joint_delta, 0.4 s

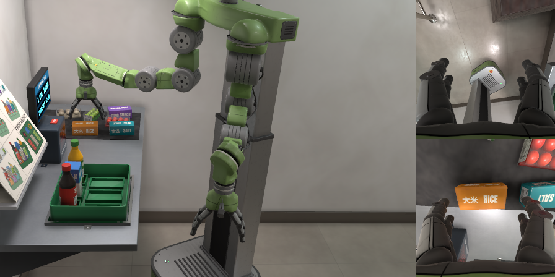R joints 49 -4 70 33 138 123 -70, 380 -539 97, 1 -1 -100, -93 37 -1, 126, tips 19 -74 147, 18 73 146, -18 74 147, -18 -74 147. L joints 50 -25 74 63 121 147 -147, 316 496 123, 1 -1 -100, 79 -62 1, 126, tips 18 74 147, 18 -74 147, -18 -74 147, -18 74 147. Torso joints 748. Base. Camera 978 1382 968, -50 -75 -44, -85 52 8

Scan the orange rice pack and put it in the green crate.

R500489510505498504497500t500500500m500499500r500500500 L505500500500503499496500 B502497500
